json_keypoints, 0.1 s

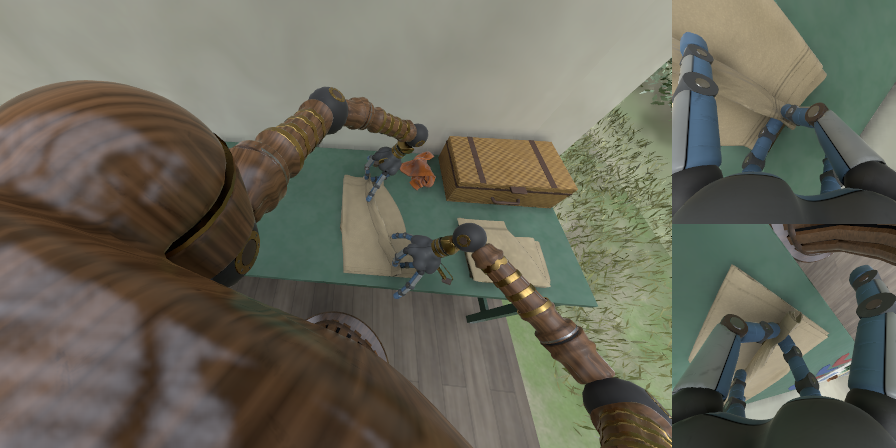R 451 35 844, -28 43 -86, -44 74 51, 1, tips 0 -22 176, 116 0 177, 0 -1 176, -116 0 177. L 745 346 842, -28 43 -85, -45 73 52, 3, tips 0 7 178, 126 0 173, -1 -15 178, -127 0 172. Base. Head 37 60. Camera 91 41 1644, 39 30 -87, 60 -80 0
{"right": {"points": [484.9, -16.6, 947.3, 456.0, 27.3, 838.9, 446.6, 42.9, 849.8], "thumb": [0.0, -21.6, 176.0], "index": [115.7, 0.0, 177.1], "middle": [-0.5, -0.8, 176.4], "ring": [-115.6, 0.0, 176.6]}, "left": {"points": [778.9, 293.6, 944.6, 739.6, 354.0, 847.9, 749.7, 337.5, 836.2], "thumb": [0.0, 7.1, 177.9], "index": [126.4, -0.1, 172.8], "middle": [-0.5, -15.1, 178.0], "ring": [-127.1, 0.0, 172.3]}, "base": [0.0, 0.0, 0.000], "head": [0.648, 1.049]}

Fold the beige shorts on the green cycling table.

{"right": {"points": [485.9, -17.3, 946.5, 455.7, 27.6, 838.9, 446.8, 42.1, 849.4], "thumb": [0.0, -17.6, 172.0], "index": [126.7, 0.0, 171.1], "middle": [-0.5, -3.8, 168.4], "ring": [-128.1, 0.0, 170.6]}, "left": {"points": [780.7, 293.3, 943.9, 741.4, 353.4, 847.3, 750.3, 338.9, 836.7], "thumb": [0.0, 4.6, 171.9], "index": [135.9, -0.1, 165.8], "middle": [0.5, -2.1, 167.5], "ring": [-132.1, 0.0, 168.3]}, "base": [0.0, -0.2, 0.000]}
